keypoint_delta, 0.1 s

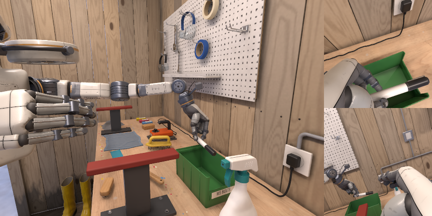R -185 77 295, 28 41 87, 93 -35 -14, 96, tips 15 -12 123, 21 106 124, 4 106 125, -13 107 122, -28 104 102. L 141 249 621, -14 87 -48, -87 -34 -36, 4, tips 16 -34 124, 15 -61 125, 7 -45 63, -10 -43 56, -22 -42 51. Camera 1342, 0 20 98, 100 2 0

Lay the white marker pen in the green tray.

R500514500 L500513500505502502497499499t501493498i501507497m500500500r500500500l501501500
